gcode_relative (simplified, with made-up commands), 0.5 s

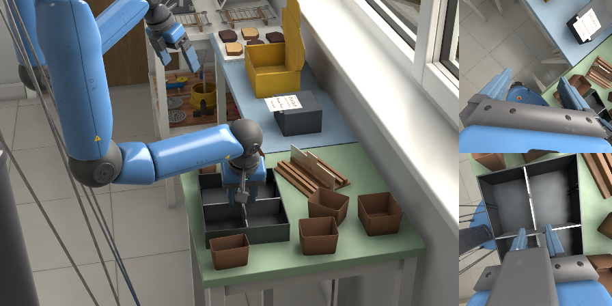R 419 -120 845, 11 33 -94, 95 -31 0, 39. L 438 291 1006, 34 7 -94, 42 -90 8, 94. Base. Camera -137 -1320 1816, 34 77 -54, 91 -42 -3

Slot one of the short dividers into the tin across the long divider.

T1 G91 G1 X0.6 Y0.5 Z-0.2 A-0.1 B0.1 C-0.2 S53.8
